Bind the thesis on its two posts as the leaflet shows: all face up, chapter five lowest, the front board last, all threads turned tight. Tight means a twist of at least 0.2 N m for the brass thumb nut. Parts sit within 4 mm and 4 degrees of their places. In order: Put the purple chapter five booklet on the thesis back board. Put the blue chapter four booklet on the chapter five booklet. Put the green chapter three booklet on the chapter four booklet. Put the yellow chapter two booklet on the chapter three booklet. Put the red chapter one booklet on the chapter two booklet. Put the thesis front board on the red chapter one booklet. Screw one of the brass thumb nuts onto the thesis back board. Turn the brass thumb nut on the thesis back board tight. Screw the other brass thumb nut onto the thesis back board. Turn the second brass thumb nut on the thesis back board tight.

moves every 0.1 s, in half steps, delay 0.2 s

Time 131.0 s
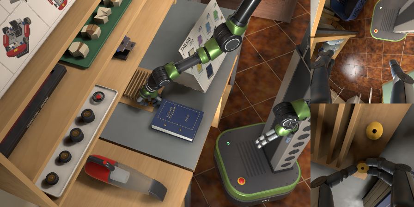C557 R467869490500600500599500513015t500483628i512515630m488515631e560780516 L604841417473596494594528521126t500575645i512426647m488426647e684760434

R504494501t500516490
R504484501t500516491
R504466501i500484491
R503446497
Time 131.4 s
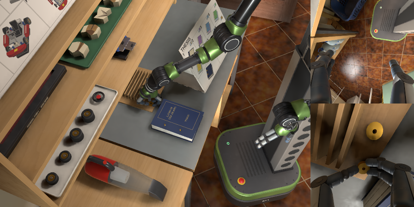C557 R467869490501600500599499513013t500485626i512515630m488515630e560780517 L604841417473596494594528521126t500575645i512426647m488426647e684760434

R500422474500496503500
R502408447499492504500
R522416420500486503500
R545436402500480497500
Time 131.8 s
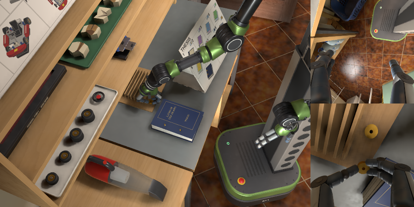C557 R467859488499600500599501514013t500485627i512515630m488515630e564781517 L604841417473596494594528521126t500575645i512426647m488426647e684760434

R567458394502476494500
R581474393501474493500
R590486395501474493500
R593490395501474493500
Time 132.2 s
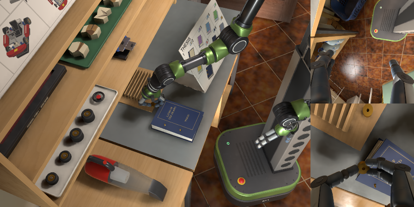C557 R474849472500600501597500525013t500485627i512515630m488515630e569783514 L604841417473596494594528521126t500575645i512426647m488426647e683760434

R596496397502474491500
R597506402502474491500t500516492i500484490
R595530410502474491500
R585548423504474493500
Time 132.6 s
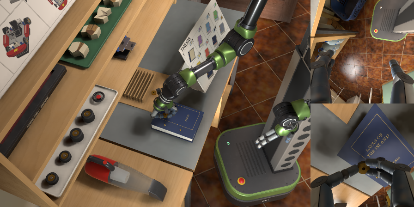C557 R490848454504600502592495539013t500485627i512515630m488515630e574783511 L604841417473596494594528521126t500575645i512426647m488426647e683760434

R561544449502482494500
R532524474500490497500
hold
hold
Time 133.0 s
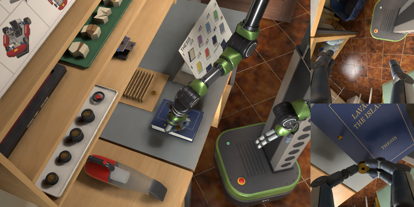C557 R503854443507600505586491551013t500484628i512514630m488514630e576783508 L604841417473596494594528521126t500575645i512426647m488426647e683760434

hold
hold
hold
R498502512495500503500
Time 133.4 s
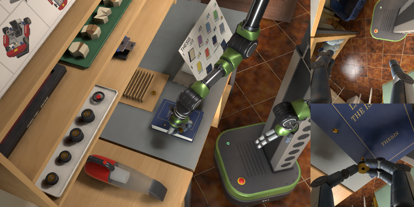C557 R504855442507600505585491551013t500484628i512514629m488514630e576783508 L604841417473596494594528521126t500575645i512426647m488426647e684760434

R496504520488500505500
R498506522488500505500
hold
hold
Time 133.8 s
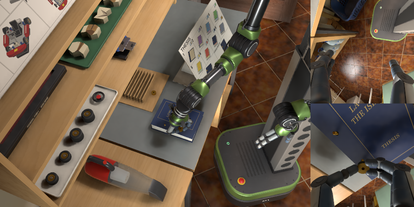C557 R503856444506600500585495552013t500484628i512514629m488514630e578784511 L604841417473596494594528521126t500575645i512426647m488426647e683760434

R500500503
hold
hold
hold
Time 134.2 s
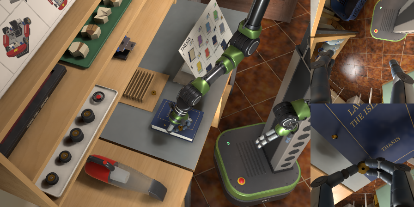C557 R503856445505600499585496552013t500484628i512514629m488514630e579785512 L604841417473596494594528521126t500575645i512426647m488426647e684760434

hold
hold
R500500503
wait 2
R500500500
hold
R500504500
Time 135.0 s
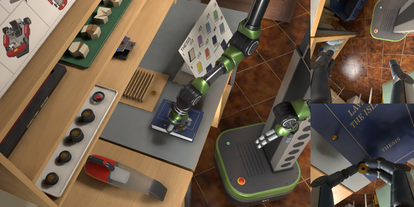C557 R503856445505600499585496552013t500484628i512514629m488514630e578785512 L604841417473596494594528521126t500575645i512426647m488426647e684760434

R500508500
hold
hold
hold
hold
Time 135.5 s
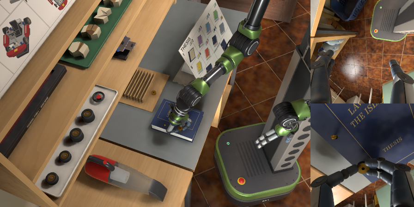C557 R503857445505600499585496552013t500484628i512514629m488514630e578785512 L604841417473596494594528521126t500575645i512426647m488426647e684760434

R502502501
R500504503
R500506503502510501500
R500506503502524501500t500517490m500484490
R500504503502556501500
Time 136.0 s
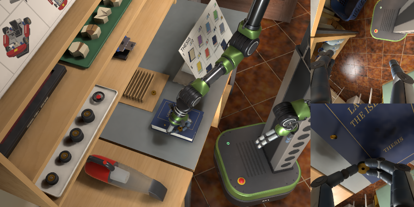C557 R503858445505600499586496551013t500484628i512514629m488514630e578784511 L604841417473596494594528521126t500575645i512426647m488426647e684760434

R500504503502586501500
R502504504503612500500
R502504504503630500500
R502504504504640501500
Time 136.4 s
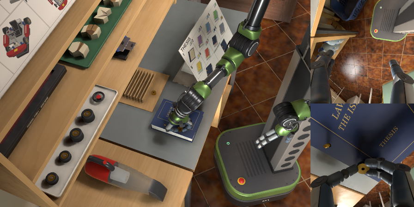C557 R503858445504600498599496512013t500484628i512514629m488514630e577784508 L604841417473596494594528521126t500575645i512426647m488426647e683760434

R502502504506644499500
R502502504506646499500
R502502504504646498500
R502502504503646500500
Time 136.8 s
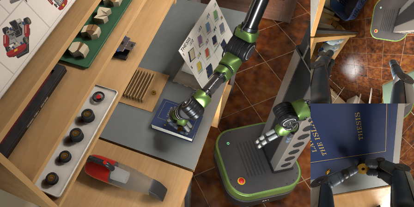C557 R503858445503600497577496436013t500484628i512514629m488514630e570779498 L604841417473596494594528521126t500575645i512426647m488426647e683760434

R502502504501644498500
R503502503501644498500
R503502503501646498500
R502502501501646498500
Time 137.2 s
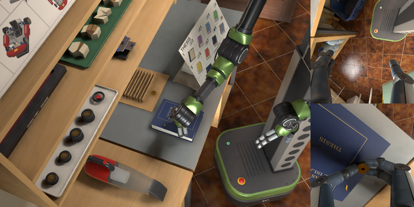C557 R503858445499600496505496400013t500484628i512514629m488514629e559771489 L604841417473596494594528521126t500575645i512426647m488426647e684760434

R502502501500646497500i500486493m500485491
R502502501500646497500
R502502501498646496500
R502502501497646497500
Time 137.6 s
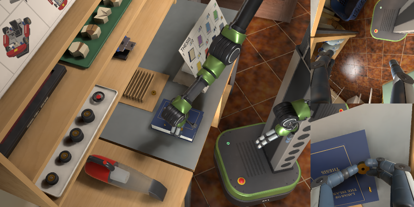C557 R504858445496600498429495430013t500484628i512514629m488514629e550764486 L604841417473596494594528521126t500575645i512426647m488426647e684760434

R500502500497646497500
R500502500498646499500
R500502500497646497500
R499504502497646500500
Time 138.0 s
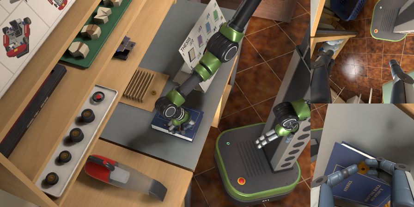C557 R504859445495600501400495505013t500484628i512514629m488514629e552769494 L604841417473596494594528521126t500575645i512426647m488426647e684760434

R499504502496646499500
R499504502497646500500
R499504502497646500500
R499504502497646500500
